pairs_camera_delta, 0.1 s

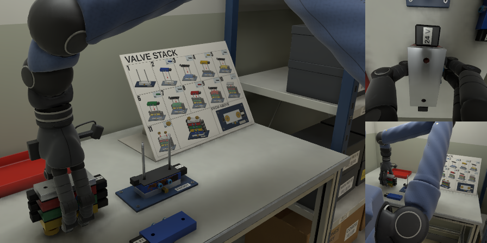R -217 167 646, 0 93 36, 61 28 -74, 47, tips 0 -34 176, 15 36 178, -15 36 178. Base. Camera 427, 0 -93 -36

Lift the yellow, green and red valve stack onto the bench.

position x=+1 y=+5 z=+2 rotation rx=+0.0 ry=+0.0 rz=+0.1 grip=-15 thumb thumb_x=+0 thumb_y=+24 thumb_z=-8 index index_x=+0 index_y=-18 index_z=-5 middle middle_x=+0 middle_y=-18 middle_z=-5 | base forward=+0 left=+0 turn_left=+0.0
